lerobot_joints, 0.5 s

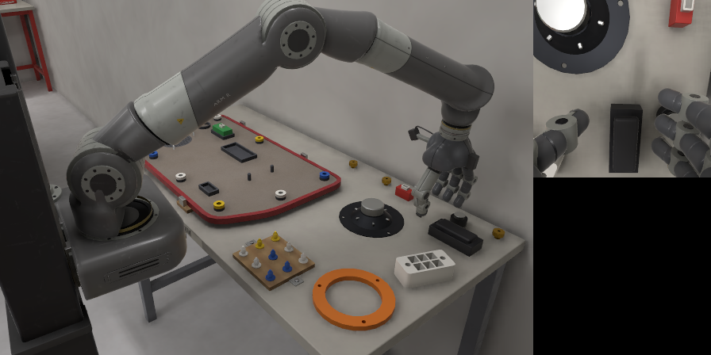R joints 21 51 7 66 -21 74 -43, 733 -171 948, 3 10 -99, 99 10 4, 71, tips 0 -48 176, 30 46 178, 0 46 178, -30 46 178. Torso joints 762. Base. Camera -54 -757 1516, 43 76 -48, 86 -51 -2
{"j1.pos": 20.6, "j2.pos": 50.6, "j3.pos": 7.4, "j4.pos": 66.1, "j5.pos": -20.6, "j6.pos": 74.4, "j7.pos": -42.6, "grip.pos": 47, "thumb_x.pos": 0.0, "thumb_y.pos": -48.0, "thumb_z.pos": 175.5, "index_x.pos": 30.3, "index_y.pos": 46.0, "index_z.pos": 178.2, "middle_x.pos": 0.0, "middle_y.pos": 46.2, "middle_z.pos": 178.2, "ring_x.pos": -30.3, "ring_y.pos": 45.9, "ring_z.pos": 178.3, "t1.pos": 762.1, "forward.pos": 0.0, "left.pos": 0.0, "turn_left.pos": 0.0}

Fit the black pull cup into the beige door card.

{"j1.pos": 23.9, "j2.pos": 58.1, "j3.pos": 6.7, "j4.pos": 54.6, "j5.pos": -22.1, "j6.pos": 80.2, "j7.pos": -49.2, "grip.pos": 47, "thumb_x.pos": 0.0, "thumb_y.pos": -48.4, "thumb_z.pos": 175.5, "index_x.pos": 30.3, "index_y.pos": 46.3, "index_z.pos": 178.2, "middle_x.pos": 0.0, "middle_y.pos": 46.1, "middle_z.pos": 178.3, "ring_x.pos": -30.3, "ring_y.pos": 46.2, "ring_z.pos": 178.3, "t1.pos": 762.1, "forward.pos": 0.2, "left.pos": 0.0, "turn_left.pos": 0.0}
